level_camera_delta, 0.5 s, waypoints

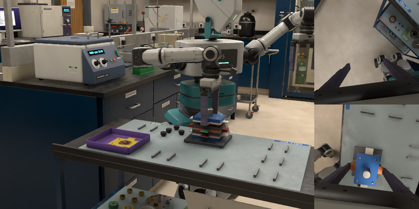R 213 416 1454, 0 100 -1, -43 0 -90, 123. L 715 265 1842, 0 100 0, -92 0 -40, 128. Base. Camera 521, 0 24 97, 100 -1 0

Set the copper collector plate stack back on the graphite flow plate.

R500508500500500500505 L500500501 B500500500
